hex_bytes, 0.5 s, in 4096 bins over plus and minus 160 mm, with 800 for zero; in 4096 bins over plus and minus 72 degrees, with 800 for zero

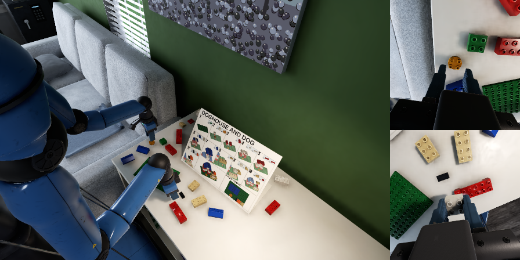R -93 877 487, 15 99 6, 41 -1 -91, 30. L -242 920 846, 0 100 0, 55 0 -84, 34. Base. Camera 978, 0 72 70, 100 0 0

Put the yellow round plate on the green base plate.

75C1A38FB85C8065C3FD3800800800800800800A4A800800800
